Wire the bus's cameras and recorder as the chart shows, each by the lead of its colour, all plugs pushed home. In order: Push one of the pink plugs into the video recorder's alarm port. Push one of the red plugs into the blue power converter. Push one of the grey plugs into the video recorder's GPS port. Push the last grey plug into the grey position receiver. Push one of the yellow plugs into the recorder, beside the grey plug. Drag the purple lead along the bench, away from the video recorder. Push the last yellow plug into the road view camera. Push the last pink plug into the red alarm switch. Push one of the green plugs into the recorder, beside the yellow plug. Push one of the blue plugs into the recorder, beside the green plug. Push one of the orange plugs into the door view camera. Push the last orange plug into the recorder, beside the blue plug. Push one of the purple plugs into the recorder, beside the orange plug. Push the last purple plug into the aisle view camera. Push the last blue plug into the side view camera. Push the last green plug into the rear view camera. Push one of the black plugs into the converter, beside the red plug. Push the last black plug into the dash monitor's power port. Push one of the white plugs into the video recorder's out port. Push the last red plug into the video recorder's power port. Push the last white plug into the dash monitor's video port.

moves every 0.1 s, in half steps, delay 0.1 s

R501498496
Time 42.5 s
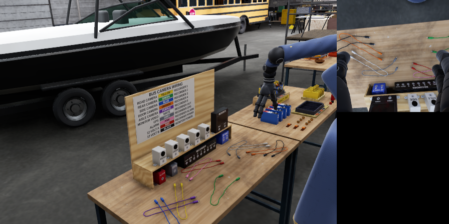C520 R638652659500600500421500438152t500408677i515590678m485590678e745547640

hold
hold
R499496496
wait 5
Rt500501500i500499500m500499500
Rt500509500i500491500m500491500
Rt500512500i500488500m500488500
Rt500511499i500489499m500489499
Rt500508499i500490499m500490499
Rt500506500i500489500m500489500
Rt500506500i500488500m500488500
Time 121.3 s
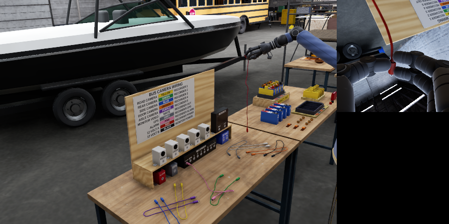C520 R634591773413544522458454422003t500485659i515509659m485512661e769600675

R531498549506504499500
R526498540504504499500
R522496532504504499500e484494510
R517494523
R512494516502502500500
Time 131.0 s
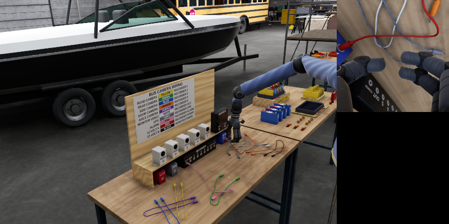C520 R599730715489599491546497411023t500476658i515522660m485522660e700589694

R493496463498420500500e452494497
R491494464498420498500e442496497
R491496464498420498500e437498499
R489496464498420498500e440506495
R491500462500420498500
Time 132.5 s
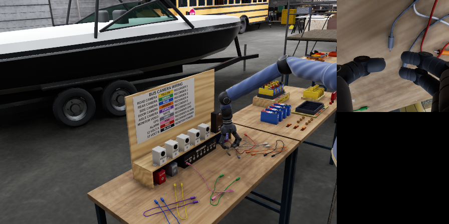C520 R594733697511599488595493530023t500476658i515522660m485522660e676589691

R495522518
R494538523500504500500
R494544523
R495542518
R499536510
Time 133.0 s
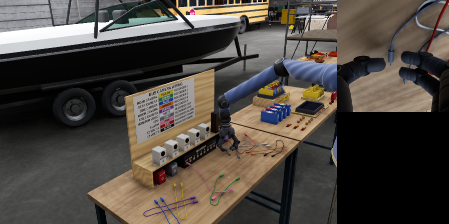C520 R592743702511598487596493528023t500476658i515522660m485522660e670594690

R502526502
R503516496
R501508496
R500504498
R502502498
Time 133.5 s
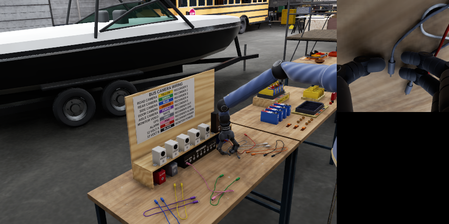C520 R592748703511599487596493528023t500476658i515522660m485522660e668597689

R502498498500502500500
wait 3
R503500496
R503502496
R502496498i500500501
Rt500501501
hold
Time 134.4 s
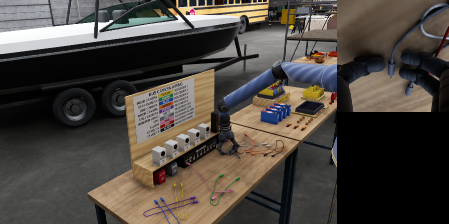C520 R592748703511599487596493527023t500477658i515522660m485522660e668597689

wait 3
R501494496t500501500i500498501m500498500
R501494494t500505500i500495500m500494500
Ri500495500
Rt500504500i500494500m500494500
Rt500503500i500495500
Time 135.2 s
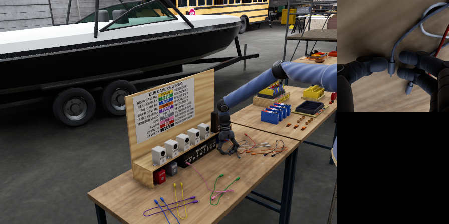C520 R592748703511599487596493527012t500482659i515517660m485516661e668597689

Rt500503500
Rt500504497i500496498m500495498
Rt500502500i500499500m500499500
Rt500500499i500498499m500498499
Rt500502499i500497499m500497499
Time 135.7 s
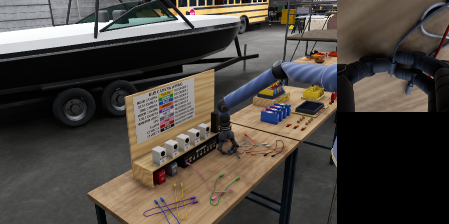C520 R592748703511599487596493527005t500485659i515513660m485513660e668597689

Rt500503498
Rt500502499
Rt500503499
Rt500505497i500496498m500495497
Rt500506497m500494497
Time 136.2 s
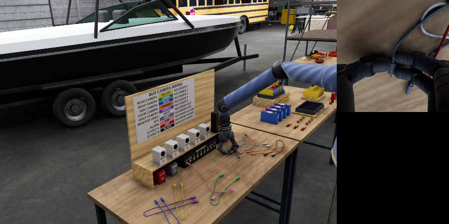C520 R592748702511599487596493527005t500485658i515511660m485513660e668597689

R502492498i500495498
R502484498t500507497m500493497
R502466498t500507496i500495497
R501454496t500508496i500494497m500492496
R501448496t500509495
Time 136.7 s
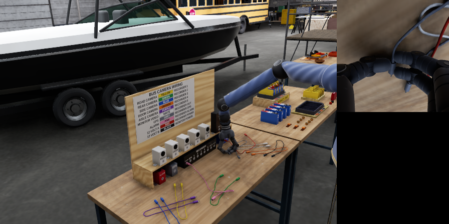C520 R592744703511599487596493527004t500485659i515510659m485513661e671594690

R503452496
R503470496t500510494i500493496m500490495
R500488498
hold
hold
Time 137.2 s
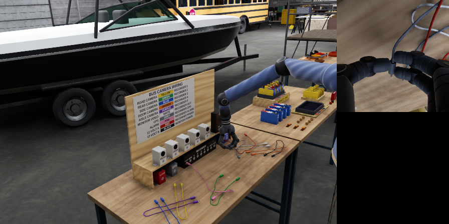C520 R592737703511599487596493527004t500485659i515510659m485513661e673592690

Rt500512493i500492496m500489494
R501494494
R494482485500510500500
R484472473500524498500t500513492i500491495m500487493
R472468457501546494500
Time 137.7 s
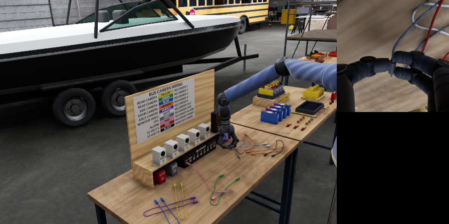C520 R591735701510599487597493522003t500485659i515510660m485513661e673592691

R460474443499564492500t500514491i500490494
R452480440499574492500e473508492
R454484443497578491500
R453488447495580491500
R455494449495580493500
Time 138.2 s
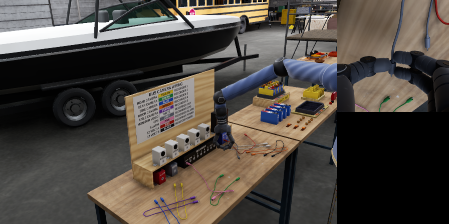C520 R579730687507598481592486463003t500485659i515509659m485513661e669594689

R455496451495578495500
R452498452493580495500
R452500454492580497500e500524498
R452502454492580499500e502522500
R450504456490580499500
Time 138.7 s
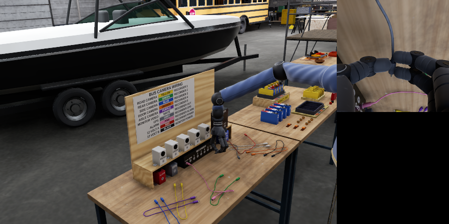C520 R567730675495597474544479413003t500485659i515509659m485513661e669599689

R448506458490580501500
R443510459491580503500
R441514461491580503500
R435518462491580505500
R429522463493576505500e481536489
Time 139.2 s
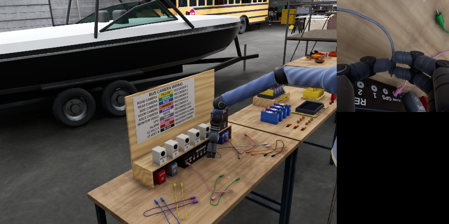C520 R551734665477594476477471407003t500485659i515509659m485513661e670607688

R425526473495568505500e468536485
R425526485497556506500e458538482
R444522498497534506500e464530484
R463514507499516504500
R485504508
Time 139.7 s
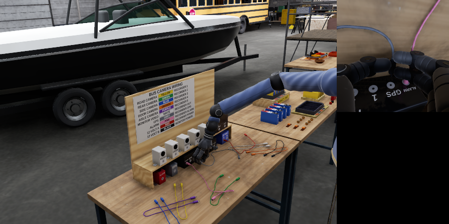C520 R533741661465593486438466429003t500485659i515509659m485513661e662614685

R498498502
hold
hold
R493494503
R487492508
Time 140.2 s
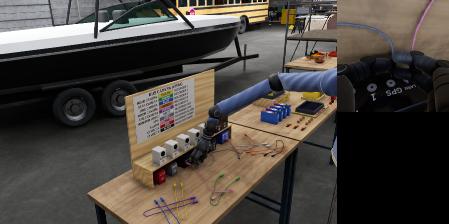C520 R532741662465593487438466429003t500485659i515509659m485513661e661614684

R484492510
R489496508
R491498507
R493500507
R491500507
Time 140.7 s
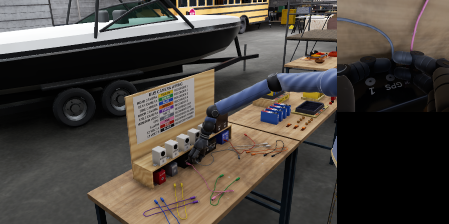C520 R528741665465593487438466429003t500485659i515509659m485513661e658615684

R491498505
R493496503
hold
hold
hold
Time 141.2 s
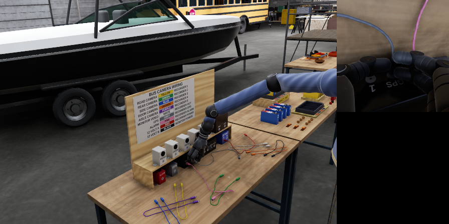C520 R527741666465593487438466430003t500485659i515509659m485513661e658615683

R496494501
R493494505
R489494508
R486494512
R484494512
R486494510
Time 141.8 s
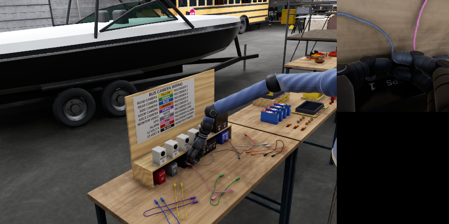C520 R526741668465593487438466429003t500485659i515509659m485513661e656615683

R486494512
R484494514
hold
hold
R489494508t500513492i500492496m500488494
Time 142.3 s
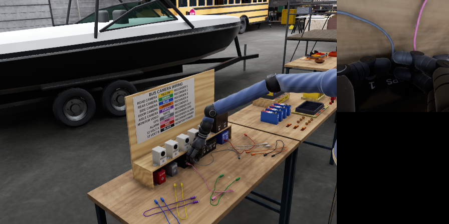C520 R526741668465593487438466429003t500485659i515509659m485513661e655616682

R495492505t500505496i500500498m500496496
R498492502t500495499i500509500m500506499
R500492500500502500500t500492500i500512501m500509499
Rt500491501i500512502m500510500
R501488496i500506501m500510501
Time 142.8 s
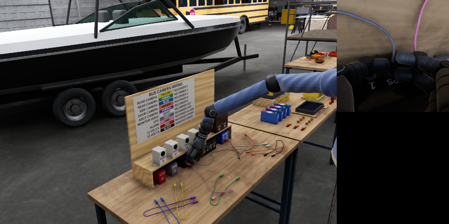C520 R526742668465593487437466430015t500480658i515518659m485516659e657616683

R513476492500498500500t500498500i500502500m500509502
R530466488500492500500m500508502
R560458493502480498500m500502501
R581454498505464497500m500498500e549462522
R592458510505448497500m500497500e543456521
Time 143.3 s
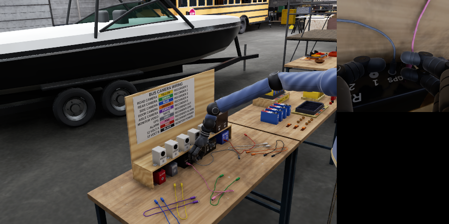C520 R535735667466593485444468424024t500476658i515522660m485525660e666610687

R589466513505438495500
R584476517507432495500
R580480518509428495500m500499500
R578486520509426497500
R576488519509426497500
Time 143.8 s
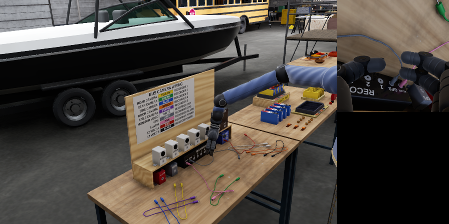C520 R557729671481595476495475403023t500476659i515522660m485522660e675601690

R576490521509426497500
R576494521510426499500e504480503
R574496521510426501500e506476503
R574498521510426501500
R576500521508428503500
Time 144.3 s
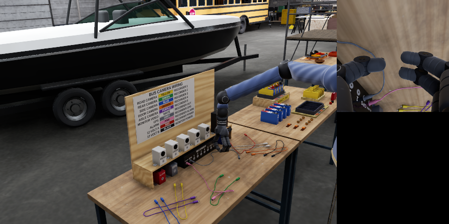C520 R576728677496597477556483419023t500476659i515522660m485522660e679595691

R580502522507428505500
R580504522507428505500
R582506522507430505500
R578510522505436507500
R572514521503444507500
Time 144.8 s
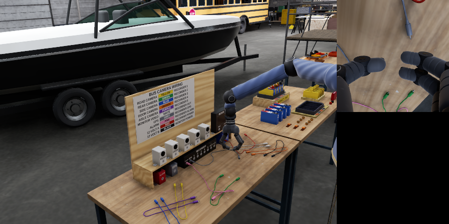C520 R597729684504598483594491468023t500476659i515522660m485522660e691593693

R555516514501460504500
R533514507502478502500
R514506502500492500500
R504500499
hold
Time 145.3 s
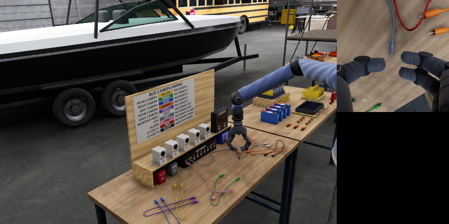C520 R606733687505599485599494492023t500476659i515522660m485522660e696593693

R503496496
hold
hold
R502510502
R503524507
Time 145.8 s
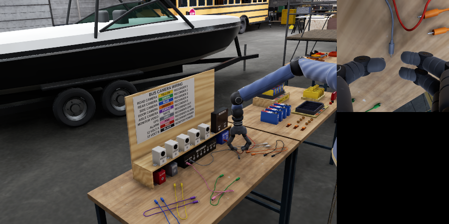C520 R607733687505599485599493492023t500476659i515522660m485522660e696594693

R505538509e476508498
R505544507
R503542505
R504536503
R502524500
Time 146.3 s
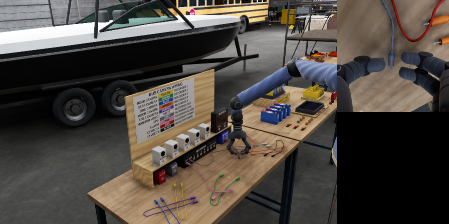C520 R607744689506599484599493492023t500476659i515522660m485522660e691596693

R503516496
R503510496
R500504498
R500500498
hold
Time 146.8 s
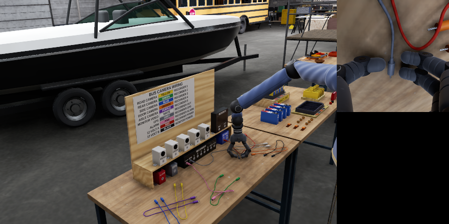C520 R607748689505599485599493492023t500477658i515522660m485522660e690597693

Rt500501500i500499501
hold
Rt500504501i500496501m500496500
R501496496t500504500i500495500m500495500
R501494496t500504500m500495500
Rt500504500i500495500m500495500
R503496496i500496500m500496500
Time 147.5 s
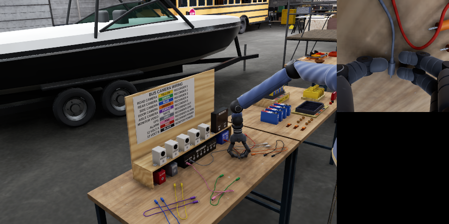C520 R607748689505599485599493492013t500481659i515517660m485517660e690597693

Rt500503500
Rt500504497i500497498m500496498
Rt500507495i500494497m500493496
Rt500505497i500495498m500494497
hold
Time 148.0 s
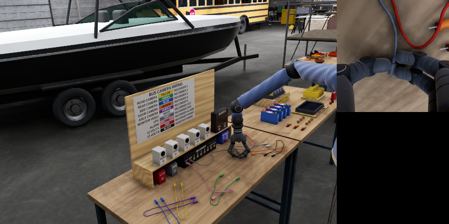C520 R607748689505599485599493492005t500485657i515512658m485513660e691597693

Rt500506497i500496499m500493497
Rt500505498i500497499m500494498
Rt500504498m500495498
Rt500505498i500497499m500494498
Rt500509495i500494497m500491496
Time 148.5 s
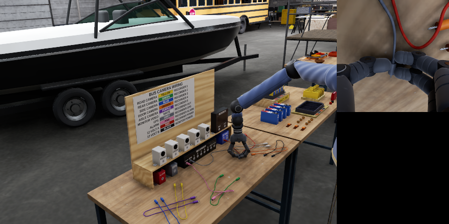C520 R607748689505599485599493492004t500485658i515511659m485513660e691597693

Ri500493497
R502492498t500510494m500490495
R502484498i500493497
R500468498t500511494m500489495
R501454496i500492496m500489494
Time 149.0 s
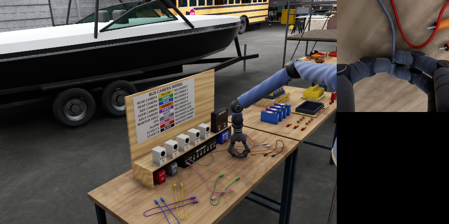C520 R608746689505599485599493492004t500485658i515510659m485513660e692596693

R503448496t500512493m500488494
R505454497
R500470498t500513492i500491495m500487493
hold
Rt500514492i500490495m500486493
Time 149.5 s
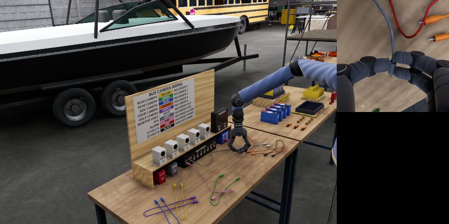C520 R607737689505599485599494492003t500486659i515510659m485513661e696594693

Rt500515491
R503496496
hold
hold
R503496496
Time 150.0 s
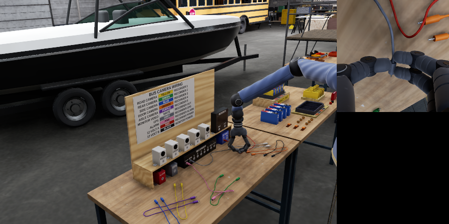C520 R607737689505599485599493492003t500486659i515510660m485513661e696594693

R503496496
hold
hold
R492486485500506500500
R480474471500512500500
R459468451500524500500
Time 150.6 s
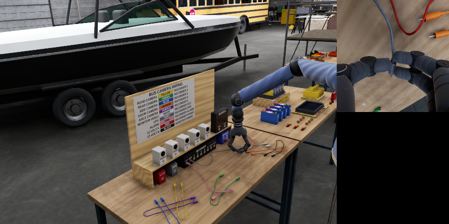C520 R606735686505599484599493488003t500486659i515510660m485513661e696594693

R443470435500534500500e464500499
R430474425500542502500e458500498
R426478424500548502500e460502496
R426482426500552502500
R424486426500554502500
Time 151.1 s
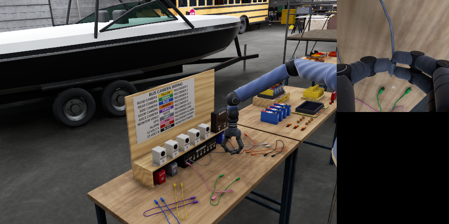C520 R588729668498599484587494451003t500486659i515510660m485513661e686594692

R425488430500556502500
R423490432501558504500
R421494436501560504500
R418496437502562502500e435512486
R418498439502562502500
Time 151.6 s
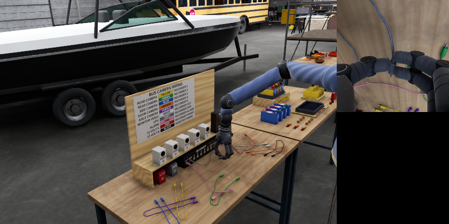C520 R567728652488599489551496414003t500486659i515510660m485513661e671597690

R416502441502562502500
R415504447502562502500
R415506449502562502500
R414508453502562502500
R410512454504564503500e402526455
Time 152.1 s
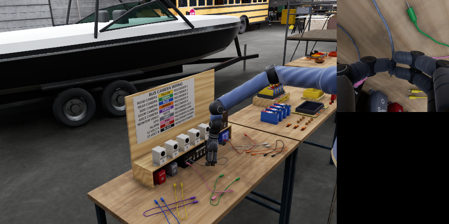C520 R544730639484599498497498400003t500486659i515510660m485513661e649604682

R409516460504562503500e398526448
R404518465504560501500e396530440
R403522473502556500500e397532434
R402522479502552500500e403532431
R412526491504544501500
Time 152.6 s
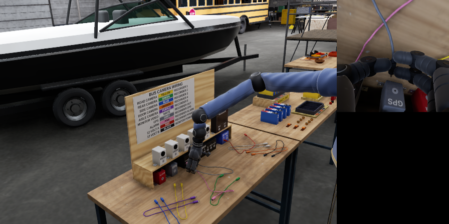C520 R519736632485599508448500415003t500486659i515510660m485513661e623610667

R421526500504534501500
R444518510502520502500
R466510511502508502500
R488502510502502502500
R498498502
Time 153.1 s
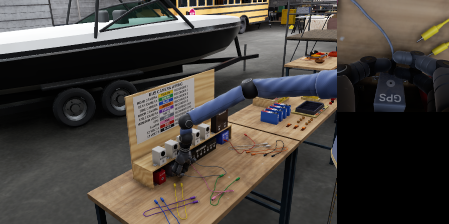C520 R505741633487598512434501425003t500486659i515510660m485513661e612615657

hold
hold
hold
hold
R500498498
R500498500
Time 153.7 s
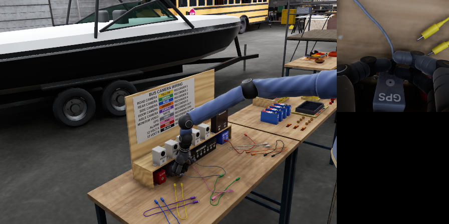C520 R505741634487598512434500425003t500486659i515510660m485513661e612615657

hold
hold
hold
R498494502
R491492507
R489492506
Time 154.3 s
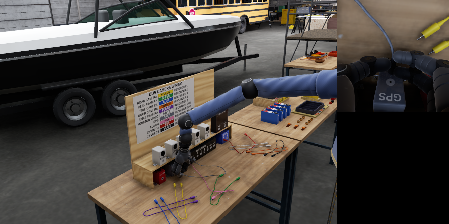C520 R504741634487598512434500425003t500486659i515510660m485513661e611615656

R491496507
R493500507
R493502507
R493500507
R493496507
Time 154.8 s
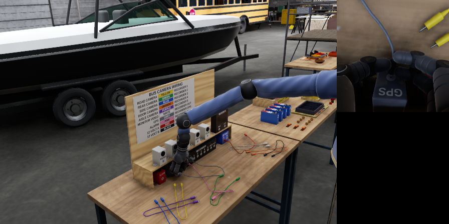C520 R502741637487598512434500425003t500486659i515510660m485513661e610616655

hold
R498496502
hold
hold
R495496503
R491496507
